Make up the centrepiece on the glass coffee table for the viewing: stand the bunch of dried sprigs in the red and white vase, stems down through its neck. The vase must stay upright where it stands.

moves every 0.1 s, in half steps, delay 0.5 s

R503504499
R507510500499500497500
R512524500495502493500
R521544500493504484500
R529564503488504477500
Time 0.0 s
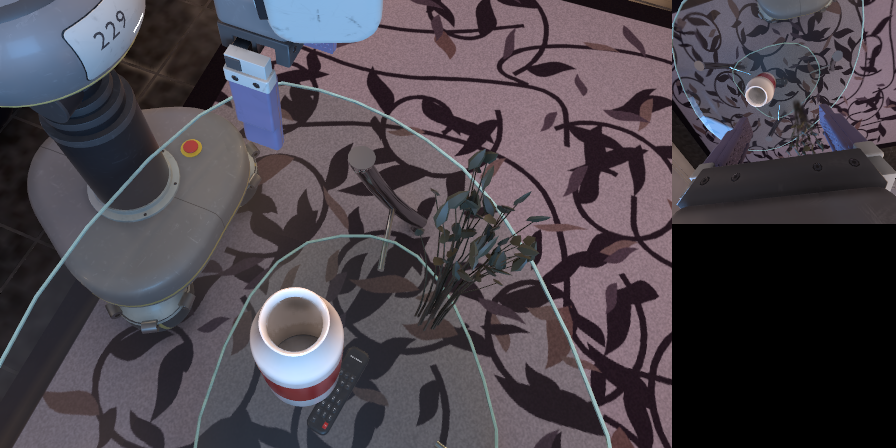C563 R495587326500600500537500593094e443489370

R536580505486506469500
R543594506482506464500
R546600508480508458500
R548604509478508457500
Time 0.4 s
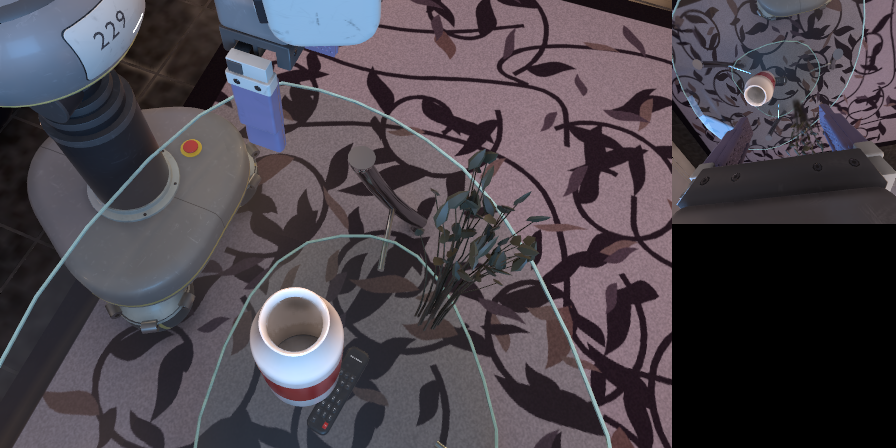C563 R496590326503600498538500593094e443489370

R546604508478508457500
R546604508478508457500
R547604506478508457500
R546602508479508456500
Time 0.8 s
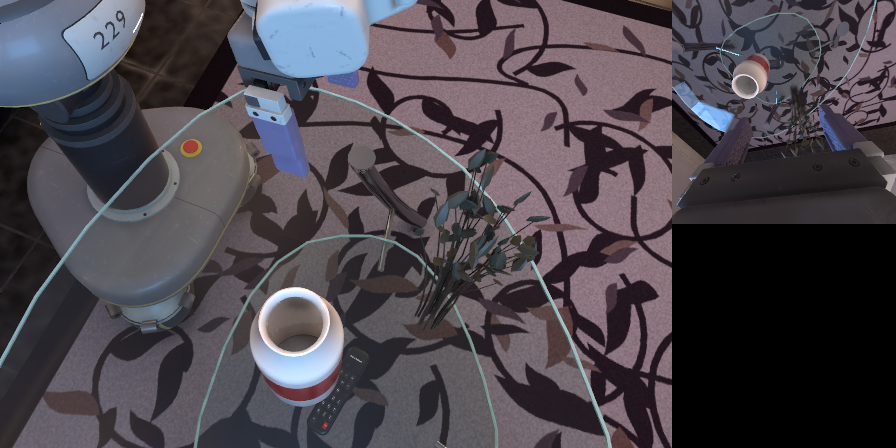C563 R502603327521597489541501591094e445491368

R545602510479508456500
R545604510479508456500
R545602510480508458500
R541598510482508464500
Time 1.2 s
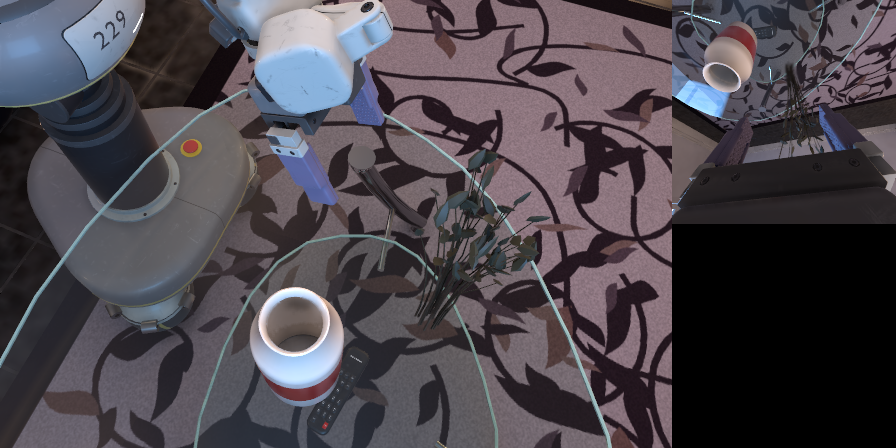C563 R508617328539590479545502590094e449495364

R534584508485506470500
R527568506486504476500
R519546504
R511528502493502492500
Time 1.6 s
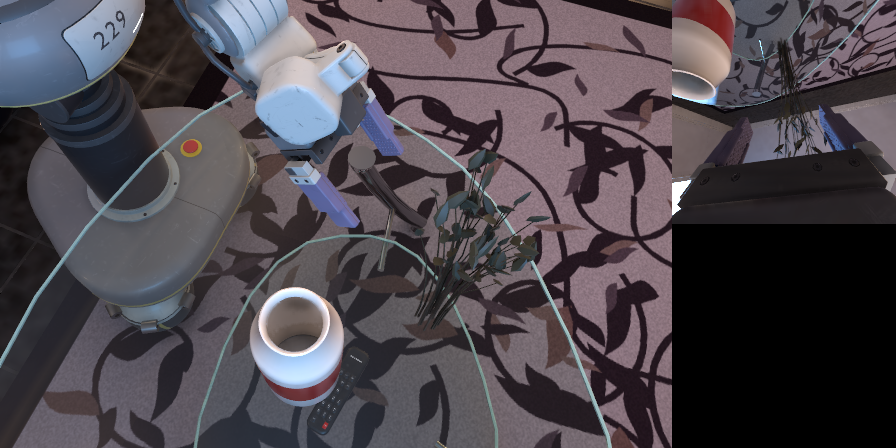C563 R516635330559574466549501587094e459514350

R506514501498502496500
hold
R503506499
hold
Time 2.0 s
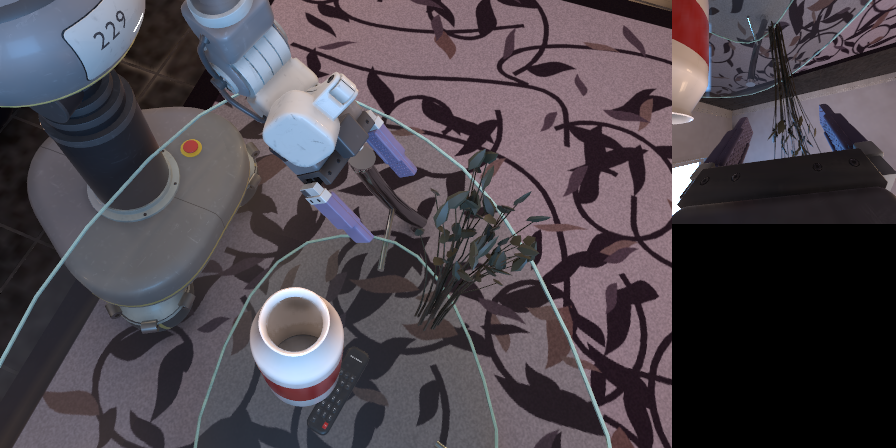C563 R520646331567562459552500586094e466530345

hold
hold
hold
R504508498
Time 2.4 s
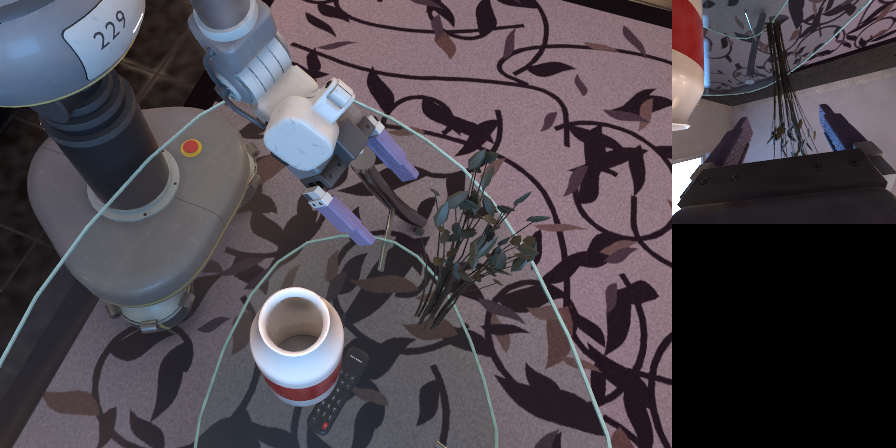C563 R521648331568560458552500585094e467532345

hold
hold
R504506498
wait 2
R503504499
hold
R506504497498500496500
R513504494494500490500
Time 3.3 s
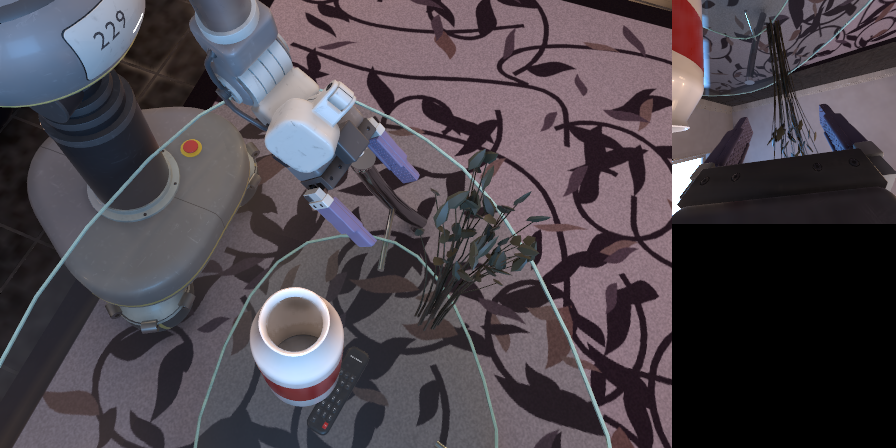C563 R521648331568560458552500585094e467533345

R521506487488500481500
R529506482483500474500e497542477
R533508480480500467500e501556478
R533506480479500465500
R533506480477500464500
R533506480477500464500
R533506480477500464500
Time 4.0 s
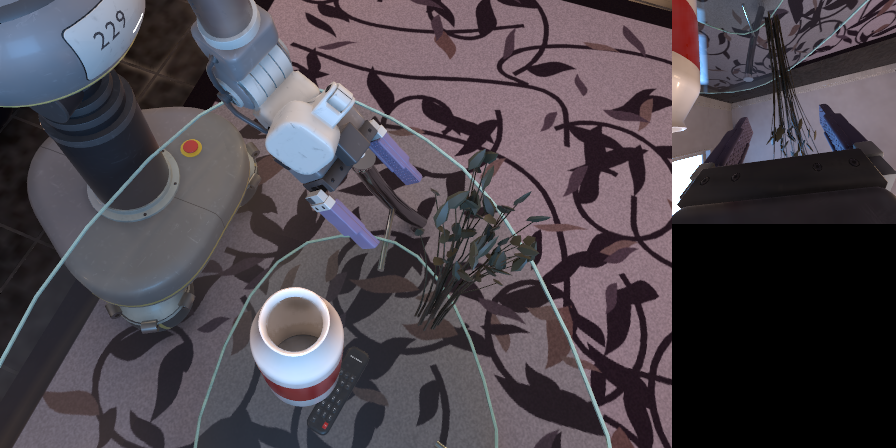C563 R522648330570556457552500585094e468535344

R533506480477500464500
R538506478479498465500
R546506473481498468500
R553506468485500478500
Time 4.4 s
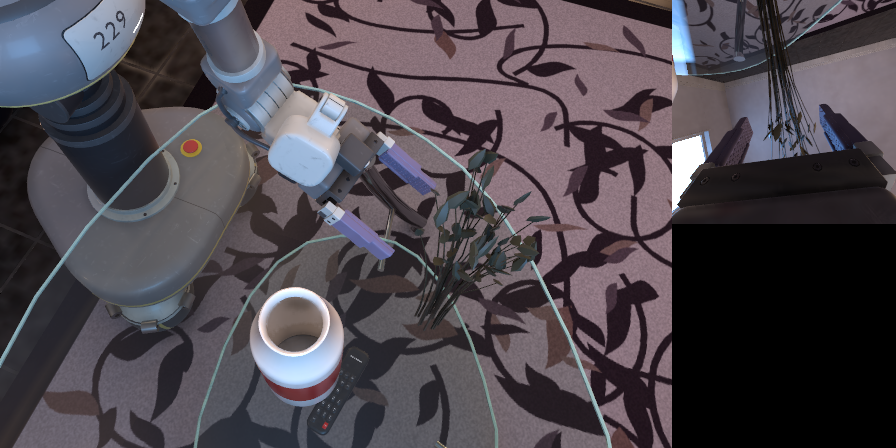C563 R528649327580535451552500585094e470550342

R557506466
R555506465
R550506469498500499500
R536504477
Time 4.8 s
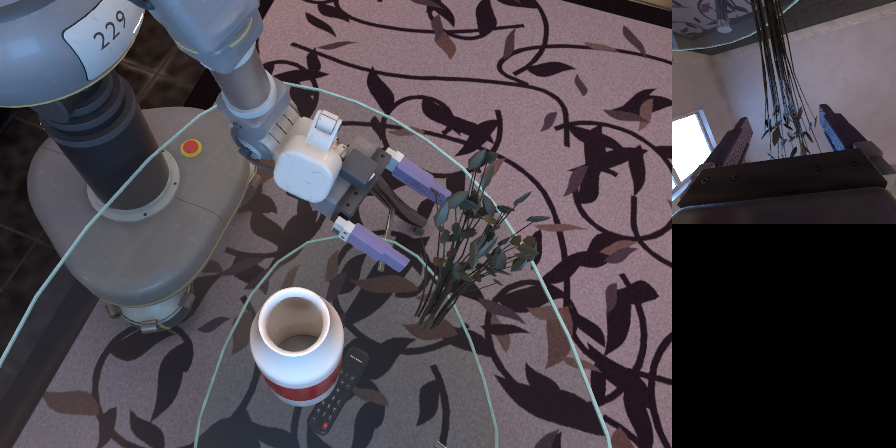C563 R533649323585513448552500585094e472563342

hold
R511506493
R506506497502500501460
R504506498500500500460
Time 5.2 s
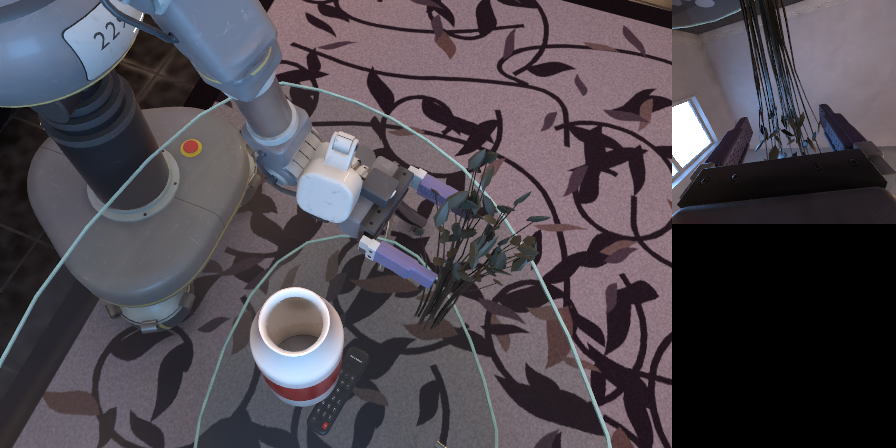C563 R541649319585504448552500585094e473568343

R503504499500500500460
hold
R503504499500500500460
R503504499500500500490
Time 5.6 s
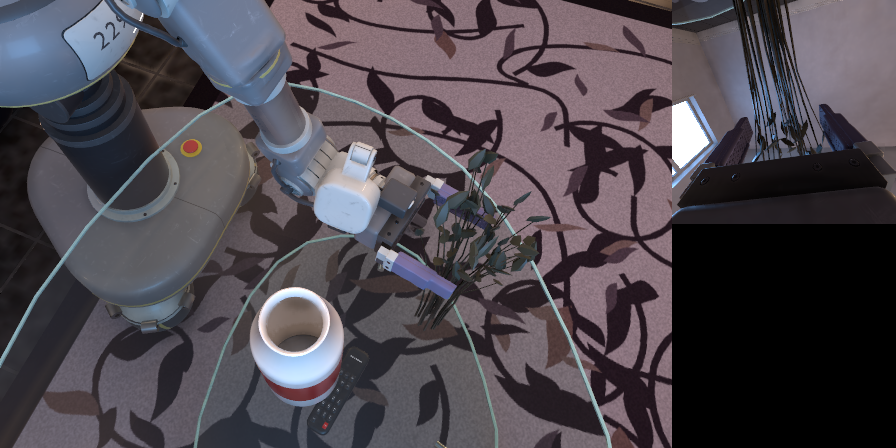C563 R545649316585503448552500585094e473569344

R504504498500500500490
R504506498500500500490
hold
R503506499
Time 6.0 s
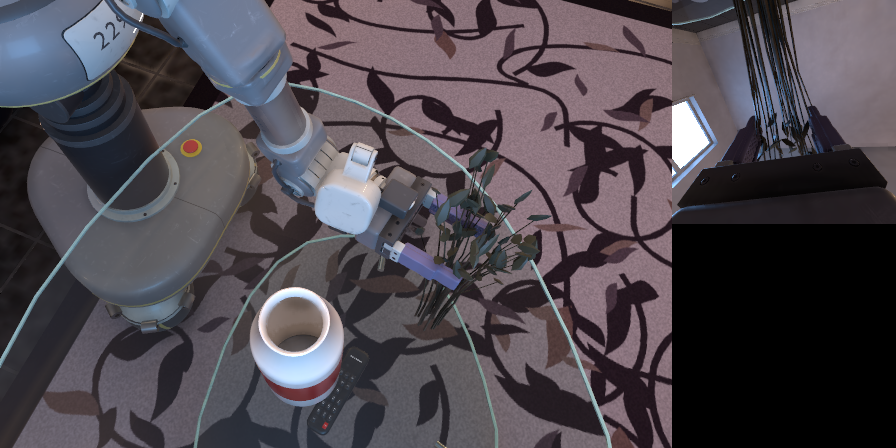C563 R545649316585503448552500585064e473569344

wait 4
R501484498
R501462498502500501500
R499426495
R494398494500502500500e475378483
R484378488500504500500e465358484
R471366483500506500500
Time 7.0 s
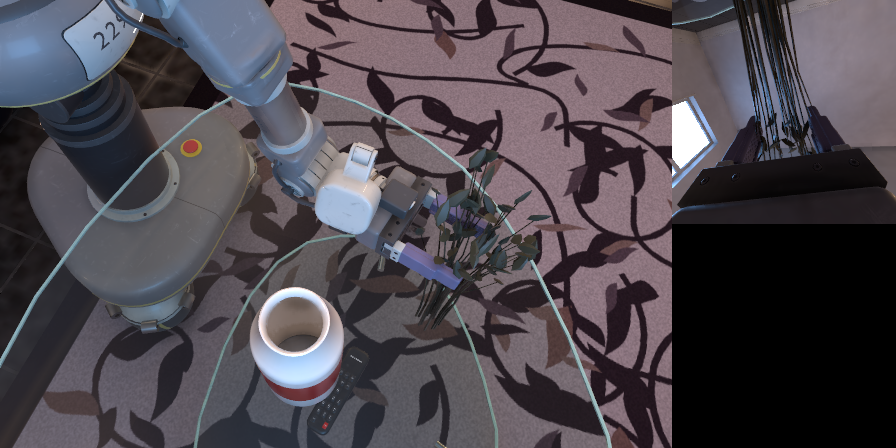C563 R545649316585503448552500585064e473569344

R461360480500508500500
R454358476500510500500
R449358475498510499500
R448358474498510499500
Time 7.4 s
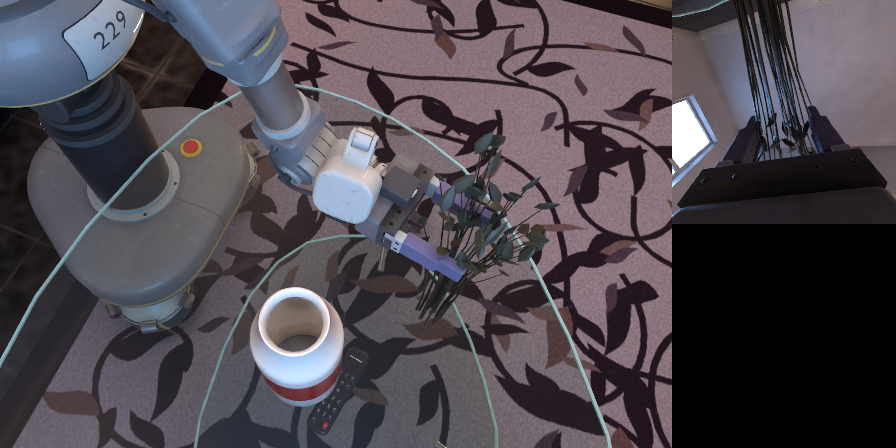C563 R544637316585504447553500585064e471555342

R448360474498510499500
R446360473500512500500
R435368469500514500500
R422378464500516500500
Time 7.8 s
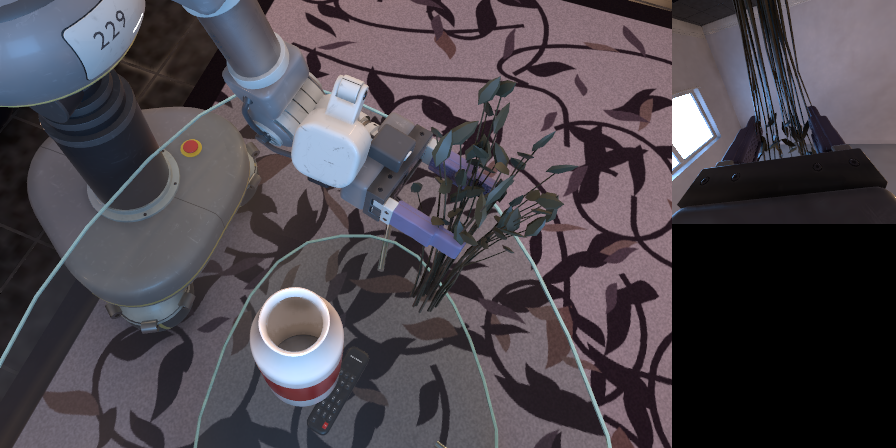C563 R538615313583505444556500583064e464532342

R400404454498520499500
R383432446498522499500e405412533
R376466442500524500500
R381490445500522500500
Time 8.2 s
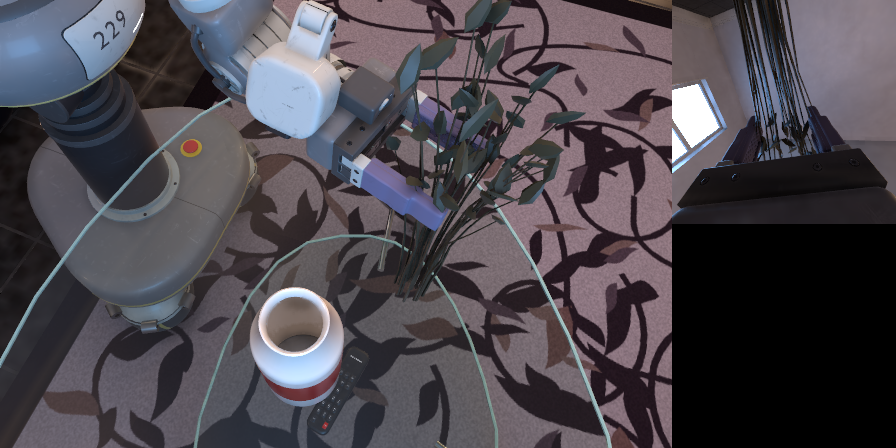C563 R529593309580504439561500580064e454512347

R401504455500520500500
R427508467498516499500
R455508478
hold
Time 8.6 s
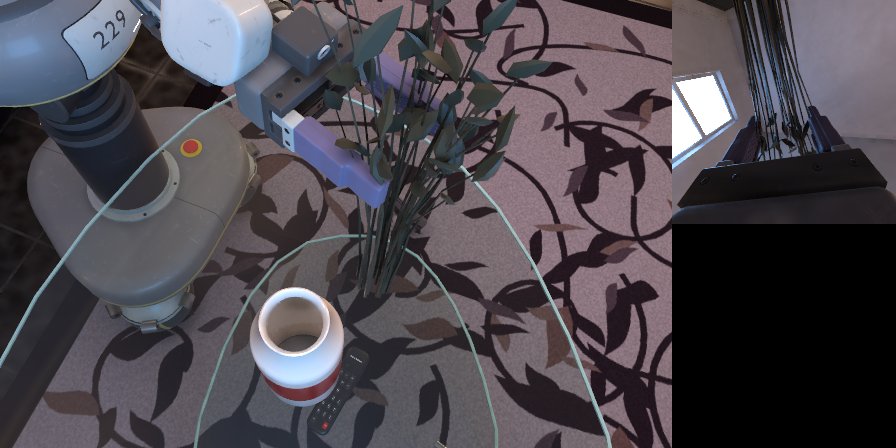C563 R513578302573504432568500573064e442499351

hold
hold
R504502498
hold
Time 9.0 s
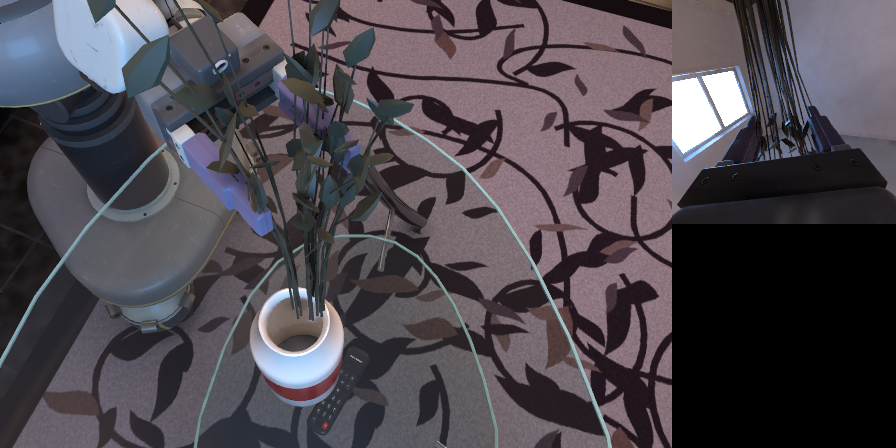C563 R498577296566504425575500566064e437497350

R504504498
R503518499
R503532499
R503546499
R504552498
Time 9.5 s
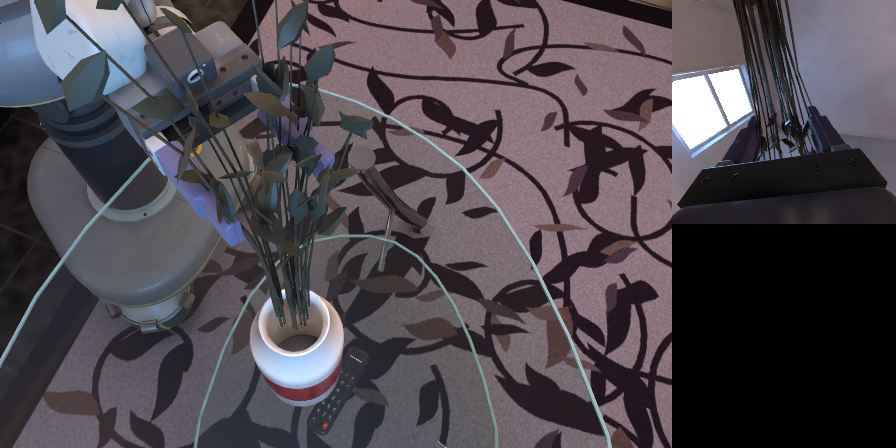C563 R496577295565503424576500565064e437498350

R501556498
R501562498
R501576498
R503592499
R504610498e519582446
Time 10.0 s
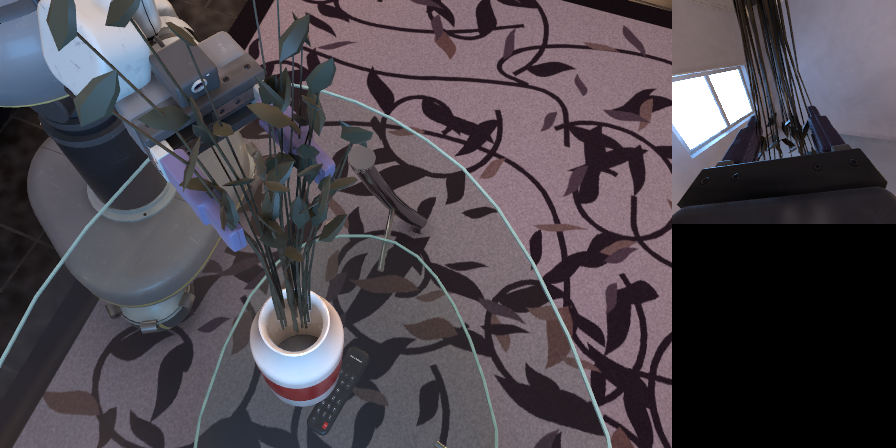C563 R496581295565503424576500565064e438500348

R503622499
R501630498
R500634500
R502636501502500501500
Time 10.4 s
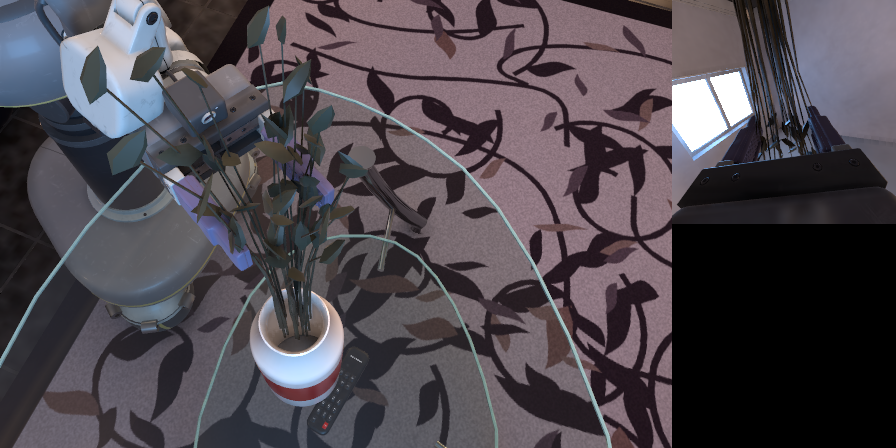C563 R496591295565503424576500565064e444511340

R502634501
R502630501
R502620501
R500602500
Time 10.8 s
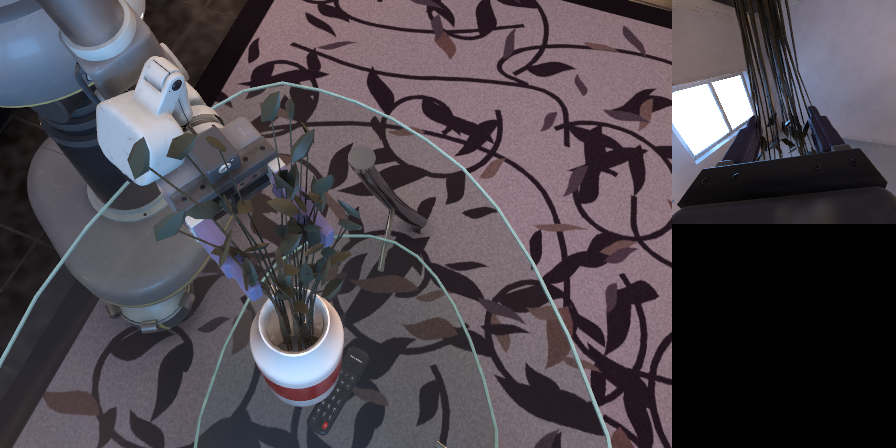C563 R496610295565503424576500565064e449529332

R500582500
R500564500
R502550501
R502534501
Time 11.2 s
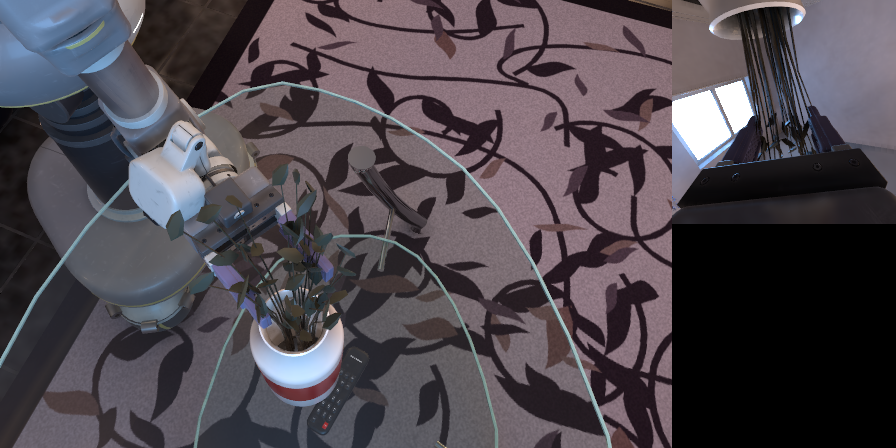C563 R496630295565503424576500565064e454549328

R503520499
hold
hold
hold
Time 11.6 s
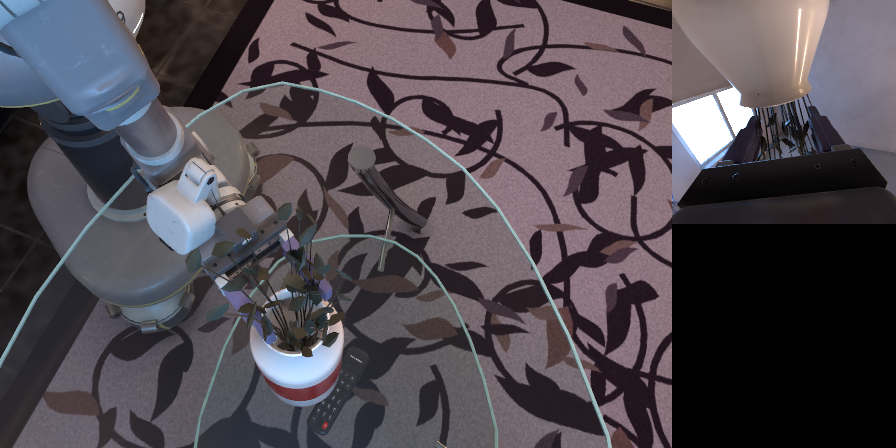C563 R496642295565503424576500565064e455560327

hold
R503504499500500500530
hold
hold
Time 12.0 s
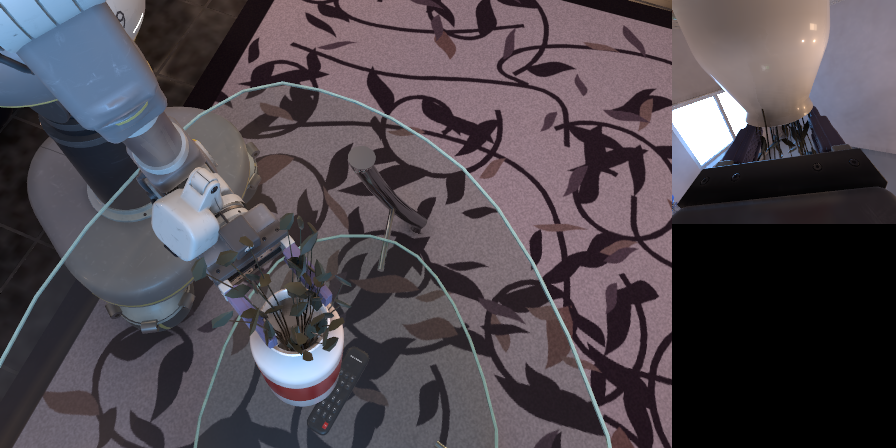C563 R496645295565504424576500565064e455562327

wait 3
R494504506e486492492
R485502519e486492492
R471500534e486492492
R461498547e488494493
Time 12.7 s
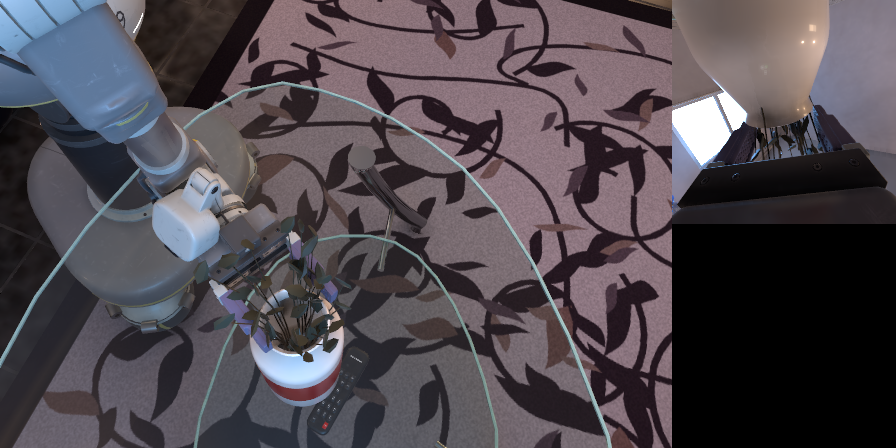C563 R496645295565504424576500565094e455562327

R453500558505500503500e488488493
R446500566513500510500e484472491
R446502566521500516500
R452504560526500522500
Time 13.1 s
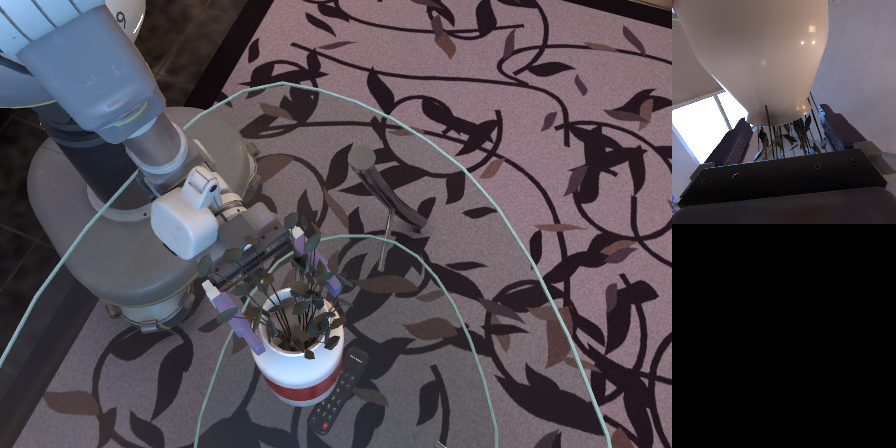C563 R495645296565504424576500565094e455562327

R458506552529500526500
R465506545529500526500
R472504537525498521500
R477504528521498516500
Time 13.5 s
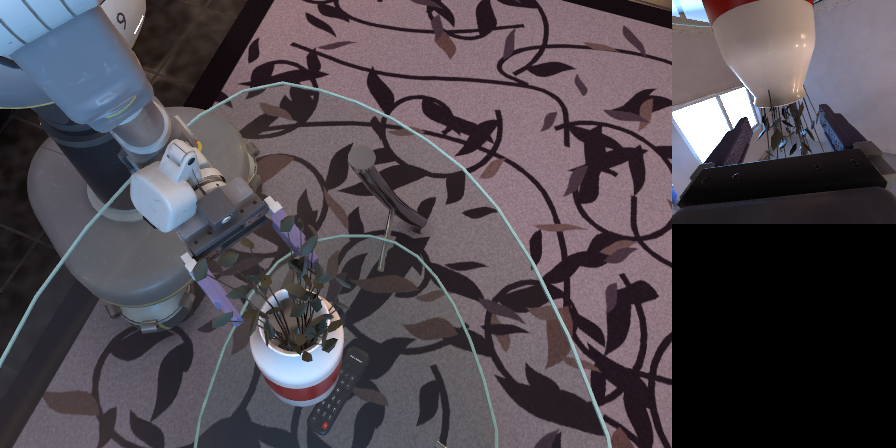C563 R487645306564509424576500565094e453559326

R485506519514500512500
hold
hold
R502504501502500501500
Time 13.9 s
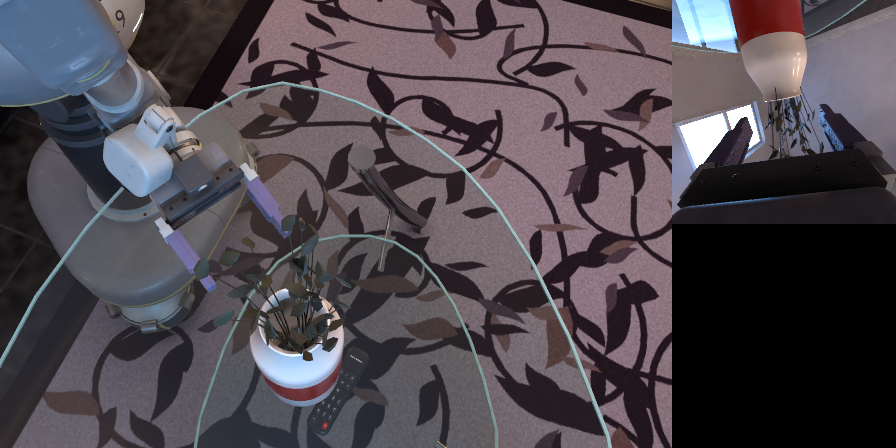C563 R480645314562528427576500565094e452550327

hold
hold
hold
hold
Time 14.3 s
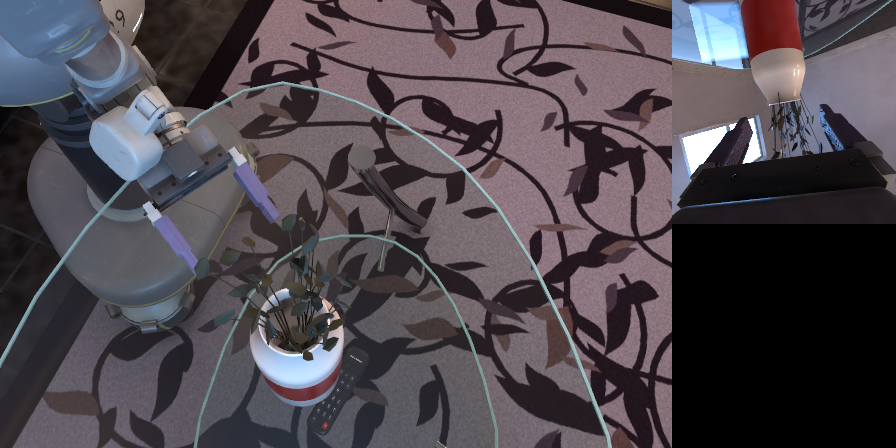C563 R477645317560537429576500565094e452547327

hold
hold
hold
hold
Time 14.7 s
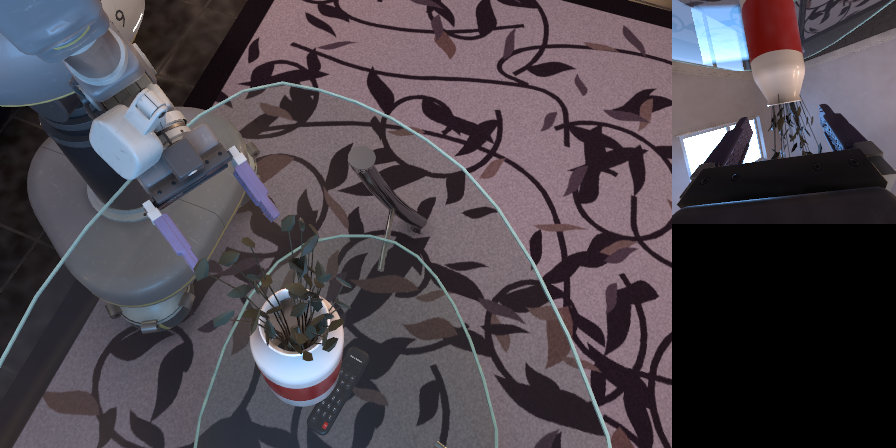C563 R477645317560537429576500565094e452546327

hold
hold
hold
hold
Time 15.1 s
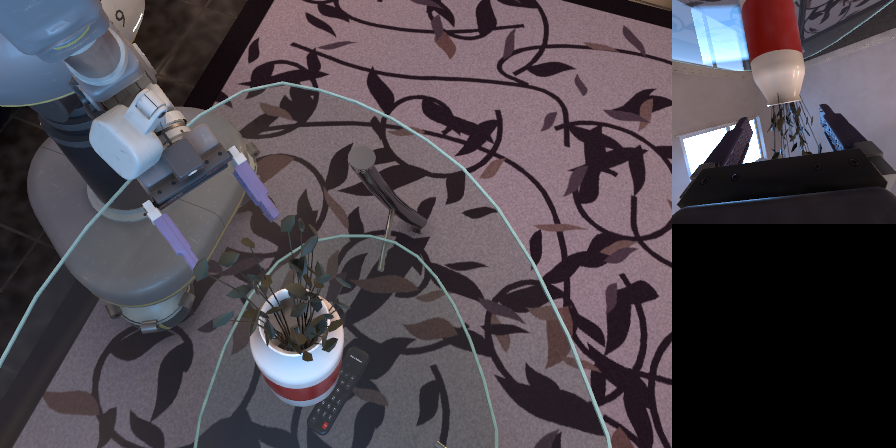C563 R477645317560537429576500565094e452546327

done
